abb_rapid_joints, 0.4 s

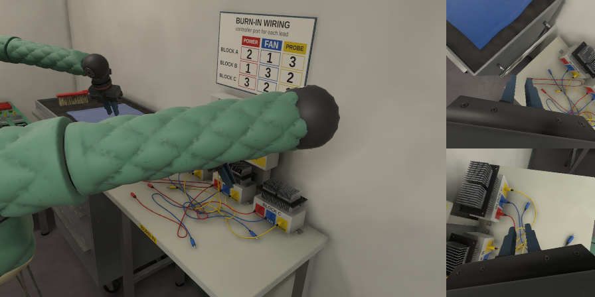R joints 102 30 -115 111 -106 95 -35, 740 -132 960, 23 -48 -85, -90 -43 0, 20. L joints 126 76 -122 137 -107 88 -85, 589 406 1089, 34 24 -91, 57 -82 0, 20. Torso joints 682. Base. Camera 69 -782 1476, 64 66 -39, 74 -67 6
T_ROB_R: MoveAbsJ [102.0,30.1,-114.5,110.8,-106.0,94.9,-34.9], vmax, fine, tool0;
T_ROB_R: g_MoveTo 19.8;
T_ROB_L: MoveAbsJ [125.7,75.6,-121.6,136.9,-107.2,87.9,-85.1], vmax, fine, tool0;
T_ROB_L: g_MoveTo 19.8;
Set_torso [681.8];
Set_base [0.0,0.0,0.0];

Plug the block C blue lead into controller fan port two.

T_ROB_R: MoveAbsJ [97.6,33.1,-114.8,104.6,-99.9,97.3,-19.9], vmax, fine, tool0;
T_ROB_L: MoveAbsJ [125.7,75.7,-121.6,136.9,-107.3,87.8,-85.1], vmax, fine, tool0;
Set_base [-0.1,0.0,0.0];
